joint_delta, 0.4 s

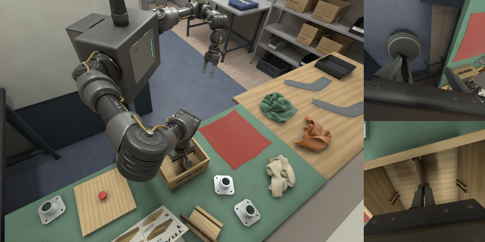R joints 101 40 -125 126 -62 -9 31, 409 -278 888, 0 0 -100, -64 -77 0, 5. L joints 86 68 -85 127 -69 15 3, 390 297 985, -5 -45 -89, 53 -77 36, 110. Torso joints 760. Base. Camera 510 -648 1639, -18 62 -77, 95 31 4

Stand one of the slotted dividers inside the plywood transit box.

R498501500498502500498496 L651400340503485470445500 B500500500
